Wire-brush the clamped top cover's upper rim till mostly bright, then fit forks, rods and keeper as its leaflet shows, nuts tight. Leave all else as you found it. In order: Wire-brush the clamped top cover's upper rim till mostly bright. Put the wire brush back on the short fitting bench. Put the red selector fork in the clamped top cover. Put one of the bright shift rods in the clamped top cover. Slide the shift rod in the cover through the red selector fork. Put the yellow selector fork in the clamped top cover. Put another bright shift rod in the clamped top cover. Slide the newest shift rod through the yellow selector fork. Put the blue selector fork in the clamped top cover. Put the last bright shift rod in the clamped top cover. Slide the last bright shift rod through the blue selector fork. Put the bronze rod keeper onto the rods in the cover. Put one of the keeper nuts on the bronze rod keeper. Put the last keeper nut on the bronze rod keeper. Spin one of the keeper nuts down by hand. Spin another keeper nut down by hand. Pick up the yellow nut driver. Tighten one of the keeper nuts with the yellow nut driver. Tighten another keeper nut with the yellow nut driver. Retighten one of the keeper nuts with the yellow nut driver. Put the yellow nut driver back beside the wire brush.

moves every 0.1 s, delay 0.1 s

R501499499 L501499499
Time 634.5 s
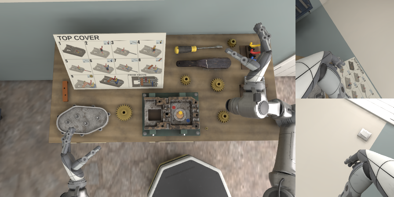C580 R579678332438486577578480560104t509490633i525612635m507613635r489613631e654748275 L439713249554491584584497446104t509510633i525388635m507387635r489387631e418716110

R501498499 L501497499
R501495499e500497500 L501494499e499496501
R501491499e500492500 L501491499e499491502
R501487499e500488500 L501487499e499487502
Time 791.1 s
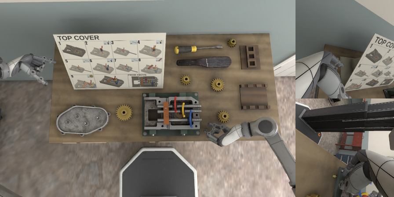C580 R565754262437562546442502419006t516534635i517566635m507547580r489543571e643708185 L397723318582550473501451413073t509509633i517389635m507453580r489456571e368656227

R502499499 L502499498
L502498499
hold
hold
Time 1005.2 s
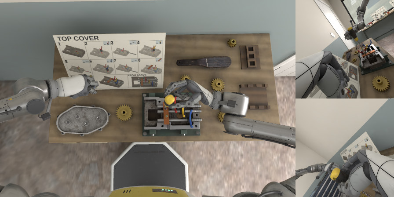C580 R518695284409503458458504591023t515530634i526568635m508569635r489547560e644665239 L446714295533594508411534468000t522452587i519449634m506453580r489457572e351629236

Rt502541482
Rt502541482
Rt502541482m498483493
Rt502541482
Rt502541482
R500500499501502501500t502541482
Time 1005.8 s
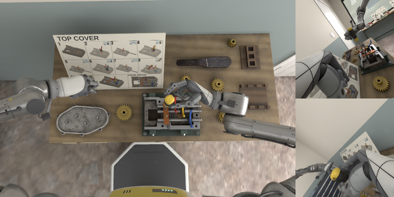C580 R518695284409503458458504591023t515530634i526568635m508569635r489547560e644666240 L446714295533594508411534468000t522452587i519449634m506453580r489457572e351629236

R500500498501507501500t502541482
R500499496500512500500t503541482
R500499494500514500500t503541482
R501499495500515500500t502541482
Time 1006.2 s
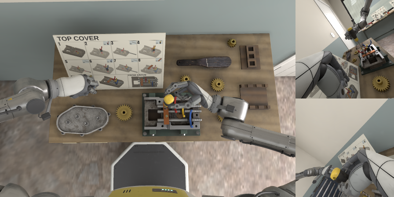C580 R517695284405503468468503595023t515530634i526569635m508570635r489547560e644675230 L446714295533594508411534468000t522452587i519449634m506453580r489457572e351629236

R501499497500515501500t502540483m498482492
R501499497500516501500t502539483m498481491e457570433
R500500497500517501500t502538483i496477491m499480490
R501500498500517501500t502537484m499478489e447554443
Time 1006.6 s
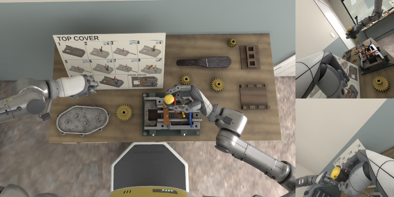C580 R518695283401503487487503599023t516532633i526571636m507572636r489547560e634701205 L446714295533594508411534468000t522452587i519449634m506453580r489457572e351629236

R501500498500517501500t501536485i497475490e454538456
R500500498500517501500t501534486i497474489e457531462
R499500498500517501500t501534486m499476488e456528464
R500499498500515501500t501534486e459523469
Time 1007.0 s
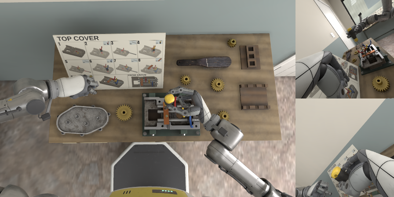C580 R518696283400503507508503600023t516534633i525573636m506573637r489547560e619716188 L446714295533594508411534469000t522452587i519449634m506453580r489457572e351629236

R500500499500510500500t501534486
Rt500534486
Rt500534486i498473489m500475487
R500500500499503501500t500534486
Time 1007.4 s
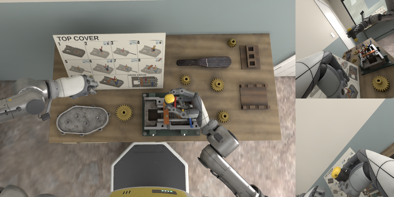C580 R518695283401503516517502599023t516534633i524573636m506573637r489547560e610720181 L446714295533594508411534469000t522452587i519449634m506453580r489457572e351630236

Rt500534486
Rt500534486m497477488
R500499499501500500500t500534486
Rt500534487
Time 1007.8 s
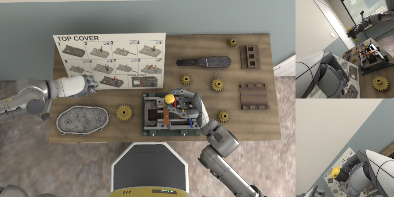C580 R518696283401503516516504599023t516533632i527572636m510573637r489547560e610721180 L446714295533594508411534469000t522452587i519449634m506453580r489457572e351630236

Rt500534487m496476488
R500499500t501534487
Rt501534486m497476487
R500499499500500500500t501534486
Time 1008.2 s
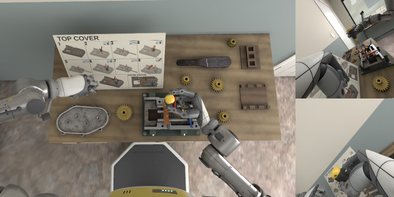C580 R518696283401503515515503599023t516533633i527572636m506573637r489547560e612719181 L446714295533594508411534468000t522452587i519449634m506453580r489457572e351630236

Rt501534486
Rt501534487
Rt501534486
Rt501534486
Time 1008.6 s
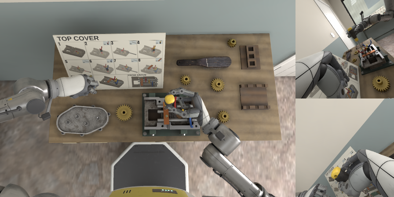C580 R518696283401503513513504599023t516533633i527572636m506572637r489547560e614719183 L446714296533594508411534468000t522452587i519449634m506453580r489457572e351630236

Rt500525492i496482494m500482492
R500500500500505500500t500507498i499495498m500495498
R500499501500507500500t500499500i501500500m499500500
R500499501i501500500m499500500
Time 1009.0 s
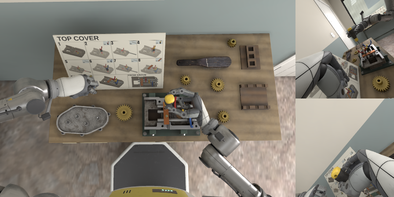C580 R518696283401503516516503599025t516532633i526573636m507573637r489547560e612719182 L446714295533594508411534468000t522452587i519449634m506453580r489457572e351629236

Rt500499500i500501500m500500499
Rm500501500e498501500
Rt500498500i500503499m500503499
Rt499494500i499507499m500507499r500498503
